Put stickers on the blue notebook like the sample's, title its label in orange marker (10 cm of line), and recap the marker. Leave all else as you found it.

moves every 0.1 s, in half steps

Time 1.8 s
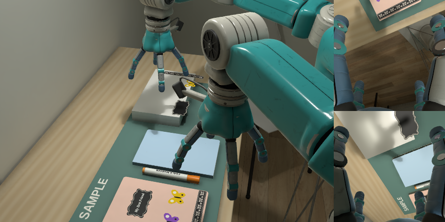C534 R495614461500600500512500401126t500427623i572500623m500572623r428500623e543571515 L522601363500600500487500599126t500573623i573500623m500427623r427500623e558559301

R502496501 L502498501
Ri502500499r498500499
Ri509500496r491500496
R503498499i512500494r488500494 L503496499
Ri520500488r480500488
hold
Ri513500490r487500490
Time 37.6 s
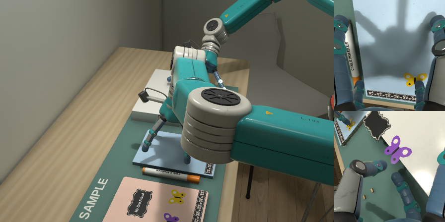C534 R523643489467557425512582557014t500486623i593500611m500513623r407500612e601571536 L502642425483598489448500586126t500573623i573500623m500427623r427500623e518579359

R479502497 L502512513
R484498495 L501514503
R491494495i503500497r498500498
R498492496499500502500t500505500m500495500r496500496 L501498498r501500500
L503486499
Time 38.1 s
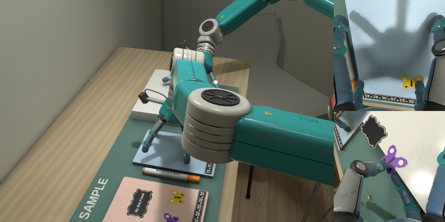C534 R520643488467557424512582556011t500488623i593500611m500512623r409500613e598573535 L502644426483598490448500586126t500573623i573500623m500427623r427500623e518580360

R503496499500500500500m500495500 L503480499
Rt500505500m500494500 L501484498
Rt500505500m500494499
Rm500499499
Rt500501499m500497498
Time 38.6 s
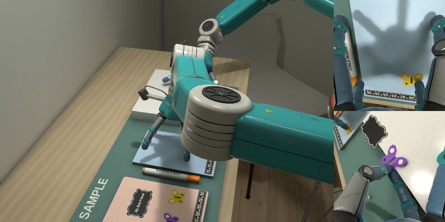C534 R520643488467557424512582556000t500494623i593500611m500507624r408500612e598572535 L502642426483598489448500586126t500573623i573500623m500427623r428500623e519579360

Rt500505496i502500498m500489494r497500497
Rt500510493i499500501m500480488r499500500
Rt500514491i496500503m500477484r502500502
Ri495500504m500479485r504500503
Ri495500504m500480486r505500504
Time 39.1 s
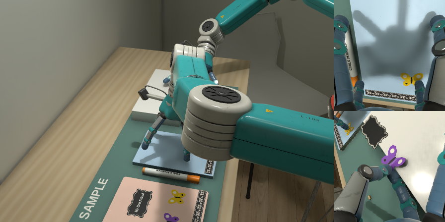C534 R520643488467557424512582556000t500495622i589500614m500504622r410500614e598572535 L502641426482598489448500586126t500573623i573500623m500427623r428500623e519579360

Rt500513491i495500504r505500504
Rr504500503
hold
R501496498 L495494481
R499492497 L482490448
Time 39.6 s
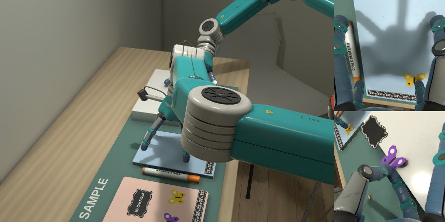C534 R520643488467557424512582556000t500496622i585500617m500504622r415500617e598572535 L502641425482598489448500586126t500573623i573500623m500427623r428500623e518579359

R500488496 L472486421
R500484496 L470486413
R502482497 L469486415
R502482497 L469486415e499484423
R500478493 L477488433
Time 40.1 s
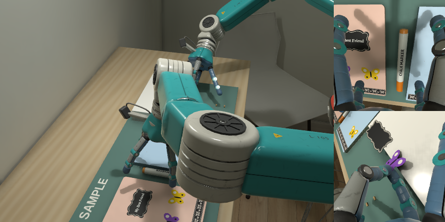C534 R520639487467557424512582556000t500496622i585500617m500504622r415500618e598570535 L493638402482598489448500586126t500573623i573500623m500427623r428500623e516575337

R499468486 L491492467
R500470465505500499500e492466486
R498482432509500496500e477458472 L502498501
R497490406514500496500
R497496401515500495500
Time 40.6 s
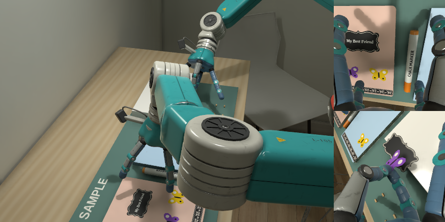C534 R519634471469563429514577562000t500496622i585500617m500504622r415500618e594562529 L492638398483598489448500586126t500573623i573500623m500427623r428500623e516574334

R496496403515500495500
R497496401514500496500
R497494401514502496500
R497496401515502495500
R497496401515500495500
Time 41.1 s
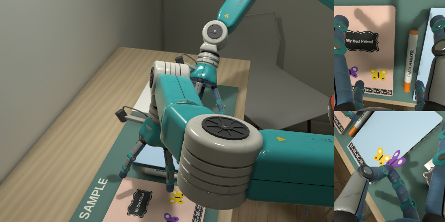C534 R518634445471573438518567572000t500496622i585500617m500504622r415500618e582551511 L492638398482598489448500586126t500573623i573500623m500427623r428500623e516574334

R496500403515500495500e458458394
R498504408513502498500
R500510417507500500500
R501516427
R501520431
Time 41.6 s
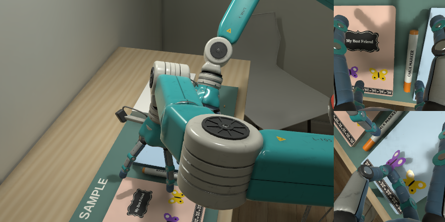C534 R517637424473578444519562576000t500496622i585500617m500504622r415500618e573546488 L492638398482598489448500586126t500573623i573500623m500427623r428500623e516574334

R503516446
R503506474
hold
hold
hold
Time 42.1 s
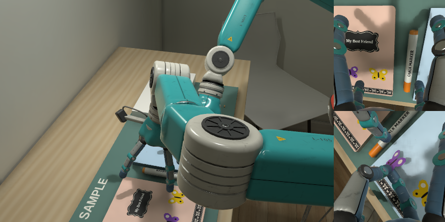C534 R517639417473578444519562576000t500496622i585500617m500504622r415500618e570548483 L492638398482598489448500586126t500573623i573500623m500427623r428500623e516574334

R502510497
R502522497501502503500 L502498501
R501526498 L507502508
R503524499 L513508514
R502520501 L517512519
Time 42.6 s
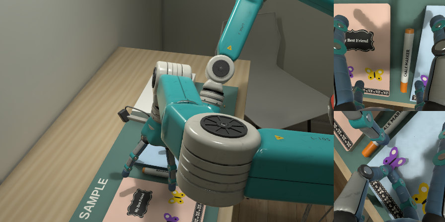C534 R517645417471578444519562576000t500496622i585500617m500504622r415500618e568552483 L493639400482598489448500586126t500573623i573500623m500427623r428500623e516575335

R503514502 L518512520
R502506501 L514514515
Rt500510494m500485490 L507516508
Rt500504498m500495497 L503518502
Rt500499500m500501500 L502516501
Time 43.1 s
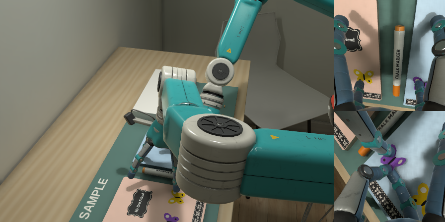C534 R517647417471578444519562576000t500495622i585500617m500504622r415500618e568554484 L496643404483598490448500586126t500573623i573500623m500427623r428500623e516577339

R501498498503500499500t500498500m500503500
R501496498505500499500t500497499m500504500
R501494498506500497500t500496499m500506500 L503508499
R501492498508500498500t500491500i505500496m500512501r495500496
R501492498511500497500t500493501i506500496m500513501r492500494 Lr499500501
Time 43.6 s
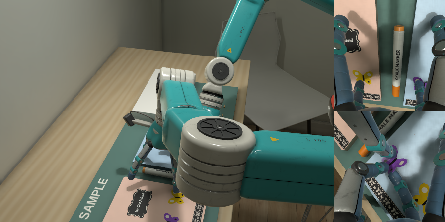C534 R517646416473581449520557580008t500488622i586500617m500509622r414500617e568551479 L496644404484598491448500586126t500573623i573500623m500427623r428500623e515578338

R502494501511500497500t500494501m500514501r494500495
R501496505508500498500t500498501i507500494m500512502r495500496
R501496505i506500495m500511503r496500496
Ri505500495m500510504r494500495
hold
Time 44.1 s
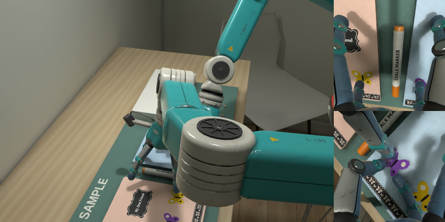C534 R517646417474584453521553582018t500484623i595500610m500516621r406500610e569548474 L496644404484598491448500586126t500573623i573500623m500427623r425500623e515578338

Ri502500498m500509504 Lr503500501
Rm500509504
Ri501500500 Lr504500500
R503500506502500501500
R505498515m500510504 Lr504500501
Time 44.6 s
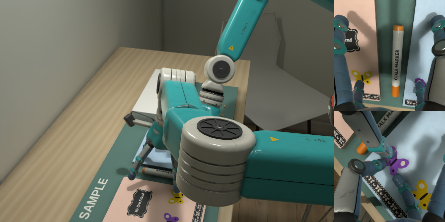C534 R517646418474584453521552583019t500484623i597500608m500516622r404500608e569547474 L496644404484598491448500586126t500573623i573500623m500427623r425500622e515578338

R507494523 Lr505500502
R509488533495498501500m500509504
R512476547486498504500
R514468559481500505500t500502500m500498501 L501502498r506500503
R515472574478500506500t500504499m500489496 L501494498
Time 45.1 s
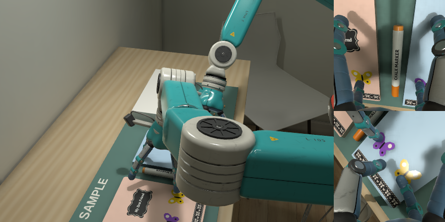C534 R520640430472578445519561577024t500485623i596500609m500523626r404500608e573547490 L496644404484598490448500586126t500573623i573500623m500427623r426500622e515578338

R515482585478498506500t500509496i498500502m500479490r503500502 L503484499r507500503
R513488596475498506500t500502499i500500499m500490496r501500500 L508484510
R514492599475498506500t500506497i498500501m500488494r502500502e562560620 L515492518r501500500
R514496599477498507500t500498501i501500499m500502501r498500499 L514506513r497500499
R510496594477498507500t500496502m500505503r498500499 L507514504r496500498
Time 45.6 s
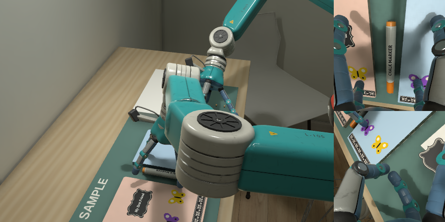C534 R523638456468563429513577562003t500491621i593500612m500507619r404500609e588561523 L498644406482598489448500586126t500573623i573500623m500427623r430500624e516577341

R502504587483500506500i502500498 L503510499
R494512578489500503500i503500497m500505503 Lr497500499
R486518564t500499501i503500497 L500498500r496500499
R482520550497500501500i503500497 L502488501r495500499
R488512528 L502486501r496500499
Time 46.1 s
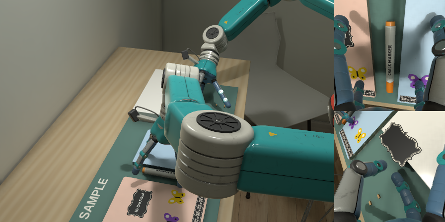C534 R521642473467557424511582556014t500486623i593500611m500513623r404500609e596573534 L498643407483598490448500586126t500573623i573500623m500427623r427500623e516578341

Lr499500500
Lr501500500
hold
hold
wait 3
R501498498
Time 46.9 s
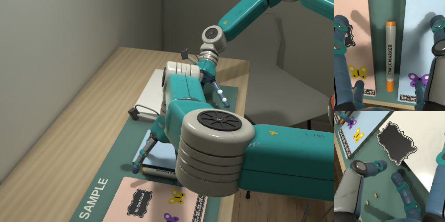C534 R520643474467556424511582556014t500486623i592500612m500513623r404500609e596573534 L498642406482598489448500586126t500573623i573500623m500427623r427500623e516577341

hold
hold
hold
R494498499 L503498511
R485498498 L502498520
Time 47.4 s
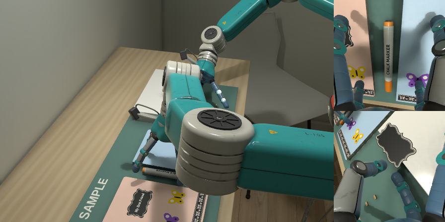C534 R520643473467557424511582556014t500486623i592500612m500513623r404500609e595574533 L498642407482598489448500586126t500573623i573500623m500427623r427500623e516577342

R480500498e480500486 L502506517
R483498497e482498487 L502514508
R489494496e489496491 L502512501
R496490495t500504500m500496500e495500497 L503504499
Rt500505500 L503492499r501500501
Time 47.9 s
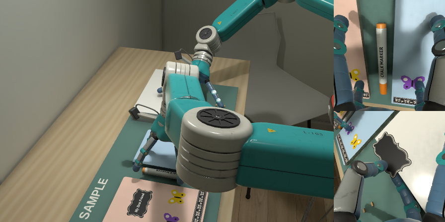C534 R516642473467557424511582556013t500487623i592500612m500513623r404500609e592573531 L498644410483598490448500586126t500573623i573500623m500427623r427500623e516578344

Rt500505500m500495500 L501482498
R503496499t500505500m500495500 L501480498
Rt500505500m500495500
Rt500505500m500494500
Rt500503498m500494497
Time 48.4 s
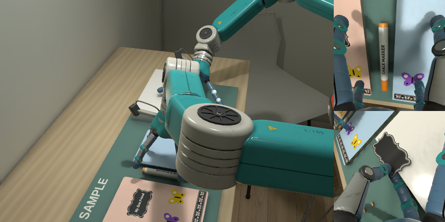C534 R516642473467556424511582556000t500494624i592500612m500508624r404500609e592573531 L498642410483598489448500586126t500573623i573500623m500427623r427500623e516577344

Rt500508494i502500499m500486491r502500502
Rt500513490i499500501m500479484r505500504
Rt500514490i496500503r506500505
Rt500515490i494500504m500481486r506500505
Rt500514491i494500504r505500504
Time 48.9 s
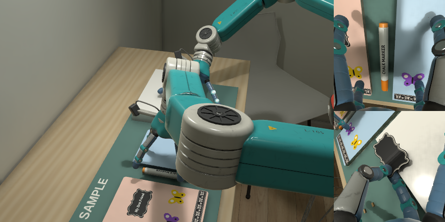C534 R516642472467556424511582556000t500496622i589500614m500504622r409500613e592573531 L498642410482598489448500586126t500573623i573500623m500427623r427500624e516577344

Ri494500504r505500504
Ri494500504r505500504
Ri494500503
L496496500
R502494501i496500502 L460490497
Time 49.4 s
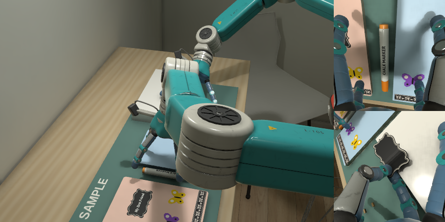C534 R516642472467556424511582556000t500496622i580500619m500504622r415500617e592573531 L496641410482598489448500586126t500573623i573500623m500427623r427500624e516577344

R501490498i495500502 L424484495
R501484498 L407480492
R502478497 L412482492
R500474496 L447486495
R500472493 L483492497
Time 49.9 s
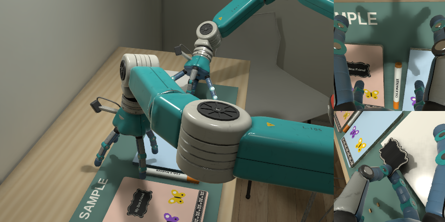C534 R515638472467556424512582556000t500496622i576500621m500504622r415500617e593571531 L477638408483598489448501586126t500573623i573500623m500427623r427500624e516578348

R498466487 L500496500
R498464483
R498462480
R494462471501500498500
R482474448508500498500
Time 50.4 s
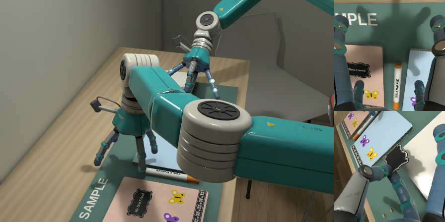C534 R514629467467557425512582556000t500496622i576500621m500504622r415500617e592565529 L477638408483598489448500586126t500573623i573500623m500427623r427500624e516578348

R473488424515500495500e447458436
R467498414520500493500
R466502411521502492500
R471506416515502495500
R475510423508502498500
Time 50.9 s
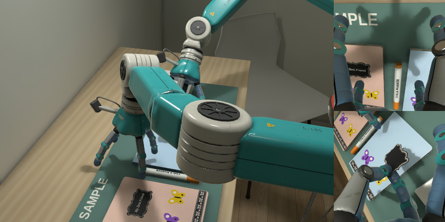C534 R505630443471570435517571569000t500496622i576500621m500504622r415500617e577555508 L477638408483598489448500586126t500573623i573500623m500427623r427500624e516578348

R481512429503500499500
R486512434
R492508458
hold
hold
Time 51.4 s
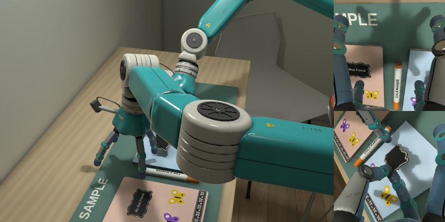C534 R502633432471570435517570569000t500496622i576500621m500504622r415500617e571557498 L477638408483598489448500586126t500573623i573500623m500427623r427500624e516578348

hold
R500512496500502500500
R500526493i499500501m500482488
R500530496498502499500
R502526501 L502498501
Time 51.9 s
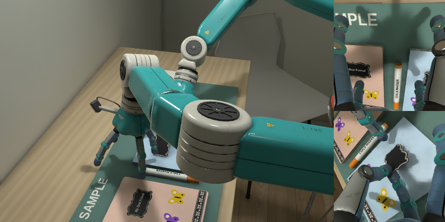C534 R502638431471570435518571568000t500496622i575500622m500504622r415500617e570561498 L477638408483598489448500586126t500573623i573500623m500427623r427500624e516578348

R505526507 L509500508
R506524510502500501500 L516504516
R504522509508500498500 L518510520
R504520505516500496500 L517512519
R501510498524500495500e489464440 L513516514
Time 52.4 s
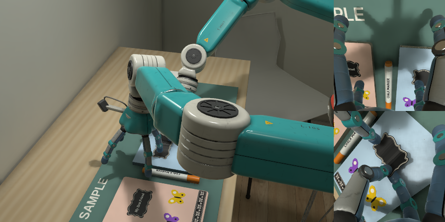C534 R503645433472574439519566572000t500496622i575500622m500504622r415500617e568563496 L480640412483598489448500586126t500573623i573500623m500427623r427500624e516579351

R502502497529500494500t500511493m500486491 L509516508
R500498496530500492500t500504498m500495497 L503516502
R499498497527500493500t500499500m500501500 L503514499
R501498498522500494500t500498500m500502500 L503510499
R499498497516500496500t500496500m500503500
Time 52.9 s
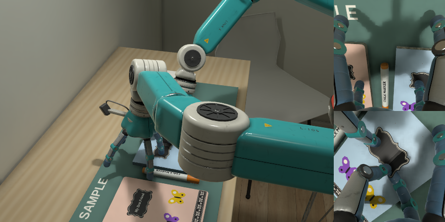C534 R503646433477589460523544587000t500494622i575500622m500506622r415500617e567553478 L481643413483598490448500586126t500573623i573500623m500427623r427500623e516581352

R499496497511500497500t500496500m500504500
R499496497t500491500i510500495m500510500r495500496 Lr500500499
R499496497503500499500t500492501i514500493m500511501r492500494
R500496500i514500492m500511501r491500493
R502494504i510500493m500509501r493500494
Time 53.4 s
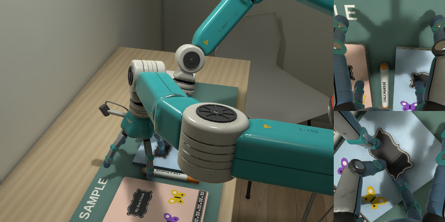C534 R502646432478591464523540588017t500485623i588500615m500515622r407500612e567552473 L481644413484598491448500586126t500573623i573500623m500427623r427500622e516581352

R504494509i507500494r496500496
Ri507500495m500507501r497500497
Ri506500495 Lr501500502
Rr497500497 Lr502500502
Rm500505501r497500497 Lr503500502
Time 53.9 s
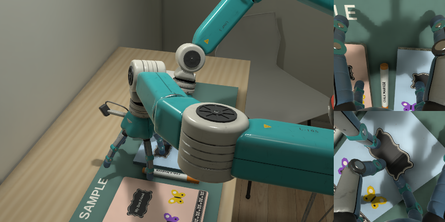C534 R503646433478591464523541588021t500484623i595500609m500518623r407500612e567552473 L481644413484598491448500585126t500573623i573500623m500427623r425500623e516581352

Rm500504501
R503498506r495500495
R504496514499500502500m500501501 Lr503500501
R506486522489500503500m500500502
R508474526481500505500m500499501r497500497 Lr504500502
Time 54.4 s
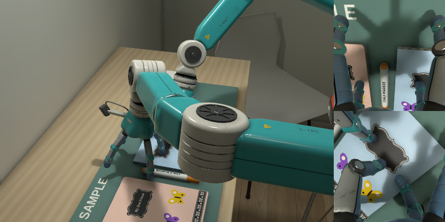C534 R503644436477588460523545586023t500484623i596500609m500521624r407500611e568551478 L481644413484598491448500585126t500573623i573500623m500427623r426500623e516581352

R508460526475500506500m500496500r497500497
R507448523475500506500m500496499 L503504499r504500502
R508438535481500505500 L502496501
R510432550489500503500 L502486504r504500501
R514428564495500501500e543466546 L507486520r504500501
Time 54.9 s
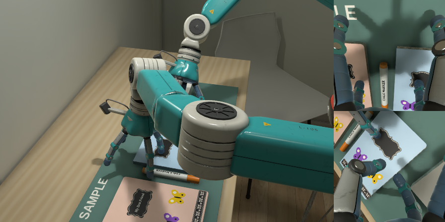C534 R505629447473580446521560578020t500484623i596500609m500517623r407500612e575548498 L481642414483598490448500586126t500573623i573500623m500427623r430500624e516581352

R514434566e542466536 L512492535r500500499
R510458543 L509506528r498500499
L503512511r497500499
L500512500
L503504499
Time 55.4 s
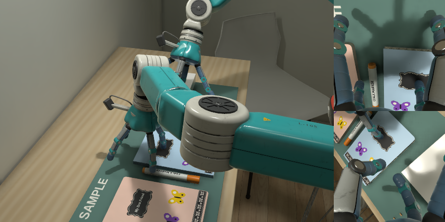C534 R507622454473579446521560577019t500484623i596500609m500517623r407500612e581543503 L482644419483598490448500586126t500573623i573500623m500427623r428500623e518582358

L503494502r499500500
L504486505
L507486523
L512492539
L510506531
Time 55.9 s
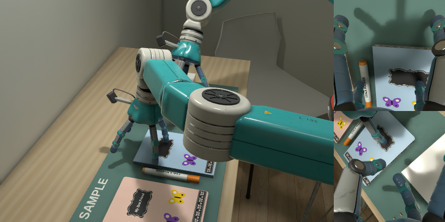C534 R507622454473579446521560577019t500484623i596500609m500517623r407500612e581543503 L484642424483598489448500586126t500573623i573500623m500427623r427500623e519581362

L505514512r501500500
L503510499
L503502499
L503492499
L501478498
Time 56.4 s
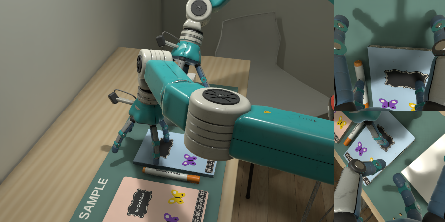C534 R507622454473579446521560577019t500484623i596500609m500517623r407500612e581543503 L484643425483598489448500586126t500573623i573500623m500427623r427500623e519582364

L500468500
L503470499
L501480498
hold
hold
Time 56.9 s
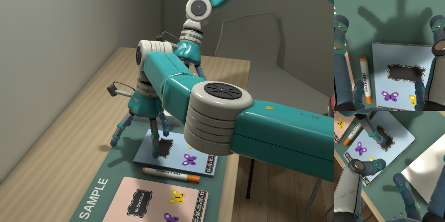C534 R507622454473579446521560577019t500484623i596500609m500517623r407500612e581543503 L484638425483598489448500586126t500573623i573500623m500427623r427500623e520579364

hold
L537510496
L566522490
L552526491
L524524495
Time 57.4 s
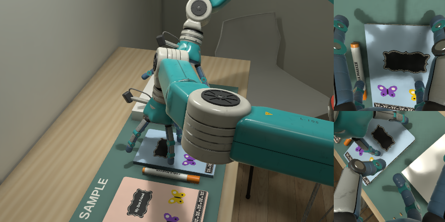C534 R507622454473579446521560577019t500484623i596500609m500517623r407500612e581543503 L493642424482598489448500586126t500573623i573500623m500427623r427500623e518580360

L509516501
L504504505
L505504512
L508504518r499500500
L505504515
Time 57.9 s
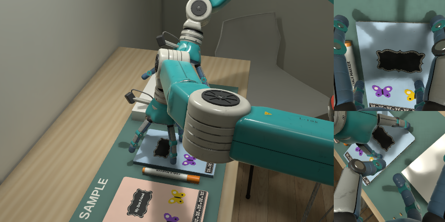C534 R507622454473579446521560577019t500484623i596500609m500517623r407500612e581543503 L494644426483598490448500586126t500573623i573500623m500427623r428500623e519581361

L503500506
L501486503r498500500
L502470501
L503472499
R503496499 Lr501500500
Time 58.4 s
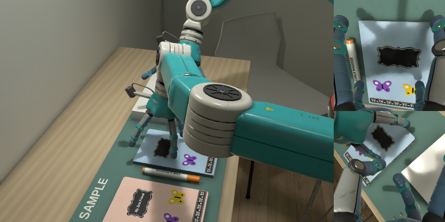C534 R507622454473579446521560577019t500484623i596500609m500517623r407500612e581543503 L495640427483598489448500586126t500573623i573500623m500427623r426500623e519579362

L500496500
hold
R503498499497500501500 L502496497t500496500i496500500m500504500r504500500
R502498501485498503500 L505496484502500497500t500488500i488500500m500512500r512500500
R501498505472496504500 L505498471504500493500t500488500i488500500
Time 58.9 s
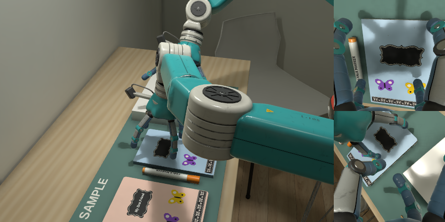C534 R507622454473575439519566573019t500484623i596500609m500517623r407500612e581545506 L495640425484598490448500586117t500565624i565500624m500435624r435500624e519579361

R499498509466494506500 L506498466505500491500t500490499i489500499m500511499r510500499
R500496507465494508500 L507496465504500493500t500493499i489500499m500510499r510500499
R500496507465496508500 L508496463504500493500t500494500i489500500m500511500r511500500
R502498508465496508500 L507496465505500491500t500495500i488500500m500512500r512500500
R500498507465496508500 L507498465505500491500t500495500i487500500m500513500r512500500
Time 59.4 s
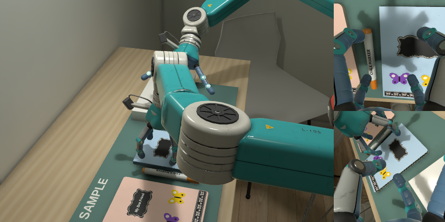C534 R507621456472550418511586549019t500484623i596500609m500517623r407500612e584563520 L496640416491599495448500586090t500554623i549500623m500451623r450500623e516579349

R500498507465496508500e504566528 L505498464505500491500t500494500i488500500m500512500r512500500
R501498505465496508500 L507498465505500491500t500492500i488500500m500512500r512500500
R501498505465494508500 L507496465505500491500t500491500i488500500m500512500r512500500
R501500505464494507500 L507498465504500493500t500491500i488500500m500512500r512500500
R500498504464496507500 L506496466504500493500t500490500i489500500m500511500r511500500
